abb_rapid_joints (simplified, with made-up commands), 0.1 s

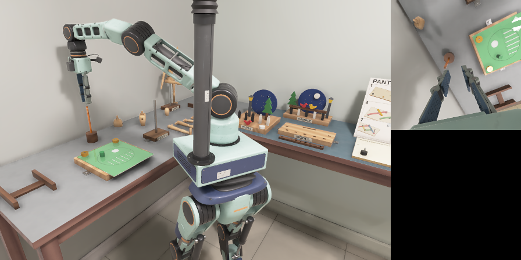R joints -54 52 -33 47 25 86 102, 515 428 1113, 0 0 -100, -95 -32 0, 34. Torso joints 410. Base. Camera -697 452 1438, 83 -40 -40, -43 -90 1
MoveAbsJ [-54.4,52.0,-32.9,46.7,25.2,86.4,102.5], v10, fine, tool0;
g_MoveTo 33.8;
Set_torso [410.0];
Set_base [0.0,0.0,0.0];

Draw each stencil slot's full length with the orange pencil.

MoveAbsJ [-50.2,55.4,-30.9,39.4,24.9,89.3,95.0], v300, fine, tool0;
